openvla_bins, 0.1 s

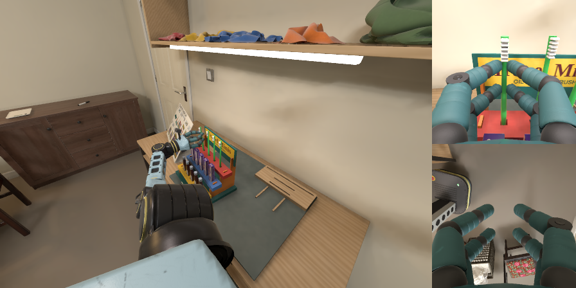R 473 541 -210, 2 83 55, 58 44 -68, 24, tips 19 -20 131, 19 20 131, -19 20 131, -19 -20 131. L -81 -42 829, 83 -37 42, 55 46 -69, 3, tips 19 10 130, 19 -9 131, -19 -10 130, -19 10 131. Base. Head 70 34. Camera 692, 0 -83 -56

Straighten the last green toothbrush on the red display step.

128 128 128 128 128 128 55 128 128 128 128 128 128 128 128 128 128 128 128 129 128 128 127 128 130 0 128 128 128 128 128 128 128 128 128 128 128 128 128 128 128 128 128
